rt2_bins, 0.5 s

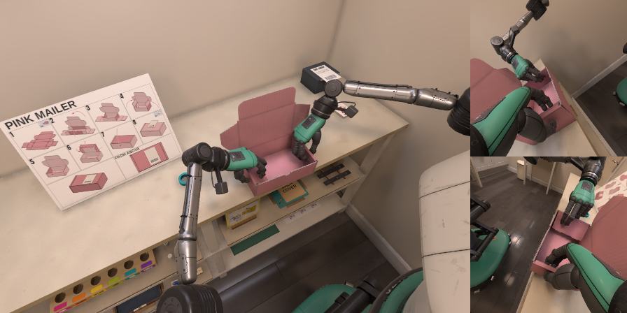R 518 -206 51, -29 -8 -95, 23 96 -15, 4, tips 13 45 124, 23 64 124, 5 65 124, -10 44 55, -22 42 51. L 562 4 53, -3 -21 -98, 19 96 -21, 29, tips 15 -33 123, 24 -76 125, 6 -77 125, -10 -41 62, -21 -40 56. Base. Camera 226 261 678, 54 -33 -77, -57 -82 -5

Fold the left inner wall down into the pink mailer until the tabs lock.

0 128 128 128 128 128 128 255 127 128 128 128 128 128 128 128 128 128 128 128 128 128 128 128 130 128 88 135 128 223 128 127 128 128 129 128 128 130 128 128 128 128 128 128 128 128 128 128
